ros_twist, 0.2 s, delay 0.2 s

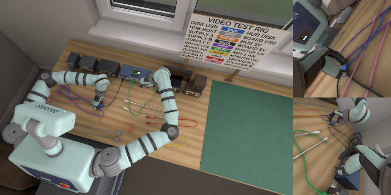R 606 -262 852, 6 0 -100, 0 100 0, 24, tips 13 22 104, 20 58 105, 6 57 105. L 436 1 773, 0 0 -100, 98 -19 0, 24, tips 13 -21 104, 20 -58 105, 5 -57 105. Base. Camera 169 -403 1792, 36 11 -93, 26 -96 -1

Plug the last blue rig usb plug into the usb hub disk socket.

right_twist: {linear: {x: 0.000, y: 0.000, z: 0.000}, angular: {x: 0.00, y: 0.00, z: 0.00}}
right_gripper: {position: 0.024}
right_thumb: {thumb_x: 0.000, thumb_y: 0.000, thumb_z: 0.000}
right_index: {index_x: 0.000, index_y: 0.000, index_z: 0.000}
right_middle: {middle_x: 0.000, middle_y: 0.000, middle_z: 0.000}
left_twist: {linear: {x: 0.000, y: 0.000, z: 0.000}, angular: {x: 0.00, y: 0.00, z: 0.00}}
left_gripper: {position: 0.014}
left_thumb: {thumb_x: 0.000, thumb_y: 0.000, thumb_z: 0.000}
left_index: {index_x: 0.000, index_y: 0.000, index_z: 0.000}
left_middle: {middle_x: 0.000, middle_y: 0.006, middle_z: 0.000}
cmd_vel: {linear: {x: 0.000, y: 0.000}, angular: {z: 0.00}}
